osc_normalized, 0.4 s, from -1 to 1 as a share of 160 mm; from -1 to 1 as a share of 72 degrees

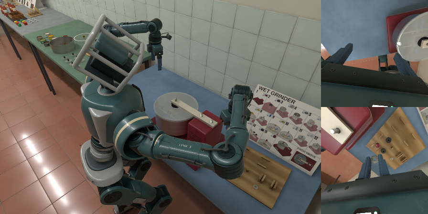R 442 -293 248, 0 0 -100, 96 -26 0, 19. L 364 248 355, -1 1 -100, -18 -98 0, 110. Base. Camera -117 -727 952, 34 68 -65, 88 -48 -4

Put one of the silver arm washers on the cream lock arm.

[-0.139, 0.443, 0.297, -0.002, -0.002, 0.000, 1.00, 0.000, 0.000, 0.000, 0.000, 0.000, 0.000, -1.00, 0.000, 0.000, 0.000]
